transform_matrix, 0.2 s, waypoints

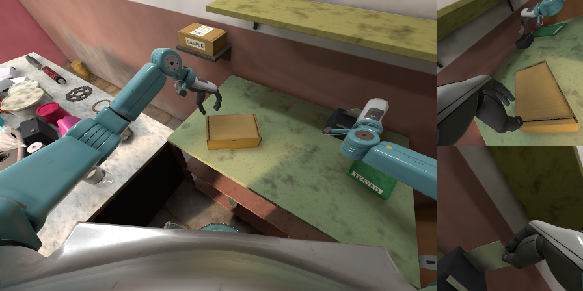R 566 -509 961, 54 -60 -59, 55 -29 79, 0, tips 15 41 124, 21 51 125, 5 52 125. L 568 68 934, -12 -8 -99, -56 83 0, 36, tips 15 -21 124, 21 -73 125, 4 -73 125. Base. Head 4 57. Camera 141 5 1340, 54 4 -84, 7 -100 0
right matrix: 0.643 0.546 0.537 0.566 0.745 -0.287 -0.602 -0.509 -0.174 0.787 -0.591 0.961; gripper: 0.000; thumb: 0.015 0.041 0.124; index: 0.021 0.051 0.125; middle: 0.005 0.052 0.125
left matrix: -0.819 -0.562 -0.117 0.568 -0.557 0.827 -0.081 0.068 0.142 -0.001 -0.990 0.934; gripper: 0.036; thumb: 0.015 -0.021 0.124; index: 0.021 -0.073 0.125; middle: 0.004 -0.073 0.125
base: 0.000 0.000 0.000
head: 0.070 0.998

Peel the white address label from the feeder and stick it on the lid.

right matrix: 0.644 0.544 0.538 0.572 0.745 -0.286 -0.602 -0.512 -0.174 0.788 -0.590 0.982; thumb: 0.017 0.052 0.120; index: 0.020 0.043 0.122; middle: 0.005 0.048 0.123
left index: 0.021 -0.072 0.125; middle: 0.004 -0.072 0.125
